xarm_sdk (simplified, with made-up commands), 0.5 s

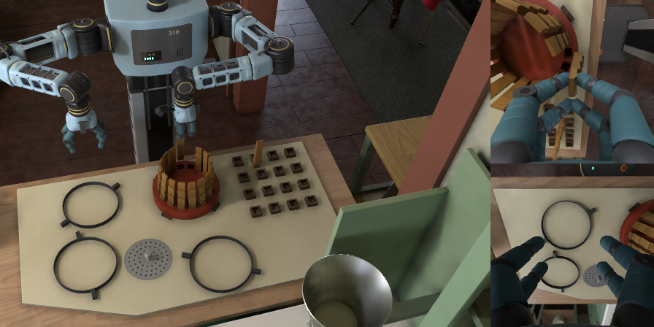R 393 -293 1139, 0 0 -100, 0 100 0, 65, tips 19 -40 131, 19 40 131, -19 40 131, -19 -40 131. L 347 19 1060, 4 1 -100, -100 0 -4, 1, tips 19 10 130, 19 -8 131, -19 -4 130, -19 5 130. Base. Camera 1637 -261 2455, -61 24 -76, 28 96 7
right.set_servo_cartesian([392.8, -292.7, 1139.0, 180.0, -0.1, -180.0])
right.set_gripper_position(491)
right.move_thumb(18.6, -40.2, 131.1)
right.move_index(18.6, 40.5, 131.4)
right.move_middle(-18.6, 40.5, 131.4)
right.move_ring(-18.6, -40.5, 131.4)
left.set_servo_cartesian([347.0, 18.9, 1059.6, -177.9, 0.4, -90.1])
left.set_gripper_position(9)
left.move_thumb(18.9, 9.8, 129.7)
left.move_index(18.6, -7.5, 131.1)
left.move_middle(-18.6, -4.4, 130.0)
left.move_ring(-18.6, 4.7, 129.6)
base.move(0.0, 0.0, 0.0)

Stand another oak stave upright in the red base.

right.set_servo_cartesian([392.9, -291.3, 1139.2, 180.0, -0.1, -180.0])
right.set_gripper_position(488)
right.move_thumb(18.6, -40.4, 131.0)
right.move_index(18.6, 40.4, 131.4)
right.move_middle(-18.6, 40.4, 131.4)
right.move_ring(-18.6, -40.4, 131.4)
left.set_servo_cartesian([369.3, 14.9, 1050.3, -177.7, -0.1, -90.3])
left.set_gripper_position(0)
left.move_thumb(18.8, -18.6, 111.0)
left.move_index(18.6, 34.1, 95.2)
left.move_middle(-18.6, 33.4, 96.0)
left.move_ring(-18.6, -32.3, 97.6)
base.move(-0.1, 0.1, 0.0)
